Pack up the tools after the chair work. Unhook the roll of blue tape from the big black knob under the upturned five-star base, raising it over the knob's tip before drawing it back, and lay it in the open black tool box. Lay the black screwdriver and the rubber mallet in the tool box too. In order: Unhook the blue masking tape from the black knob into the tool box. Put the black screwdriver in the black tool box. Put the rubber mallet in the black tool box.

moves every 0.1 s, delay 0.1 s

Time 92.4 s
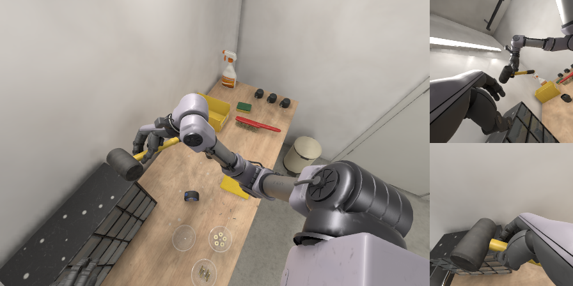C556 R445619315458566438426514565009t515535624i522563625m505556624r488543556l472540550e533646305 L427635246497564576486576436043t515482624i523424625m505424625r489460566l473462559e485652152 E437557

R484490478500499504500t505524490m500492496
R493494489t505524491i498480492
R497497496
hold
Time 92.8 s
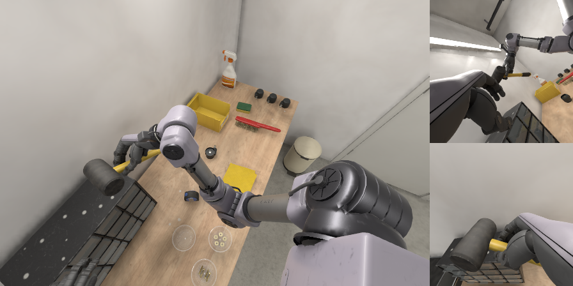C556 R438615306455564438424509565010t515535624i522562625m505556624r488543556l472540550e517646286 L427635246497564577486576436043t515482624i523424625m505424625r489460566l473462559e485652152 E437557

hold
hold
hold
R500497501 L500498500
R500493501e500494501 L500494500e500494500
